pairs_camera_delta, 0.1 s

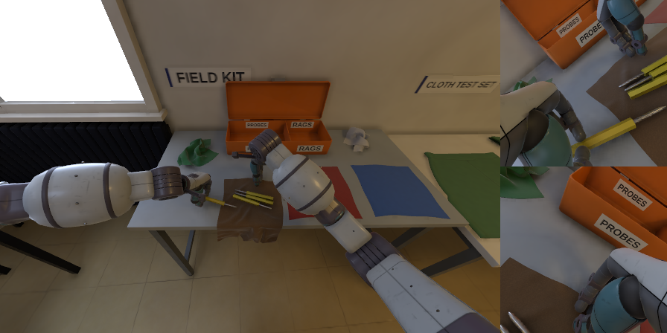R 30 61 794, 0 85 52, 3 -52 85, 5, tips 21 45 153, 29 70 155, 6 71 155. L -185 128 732, 0 71 70, -22 69 -69, 1, tips 25 -42 133, 27 -70 136, 8 -55 79. Base. Head 0 45. Camera 1447, 0 -71 -71

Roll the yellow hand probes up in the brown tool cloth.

R: position x=+0 y=-5 z=+8 rotation rx=+0.0 ry=-0.6 rz=-0.3 grip=+3 thumb thumb_x=+0 thumb_y=+1 thumb_z=+0 index index_x=+0 index_y=+6 index_z=+2 middle middle_x=-1 middle_y=+0 middle_z=+0 | L: position x=+0 y=+0 z=+1 grip=-1 thumb thumb_x=+1 thumb_y=-5 thumb_z=-2 index index_x=+1 index_y=+5 index_z=-2 middle middle_x=+0 middle_y=+0 middle_z=+0
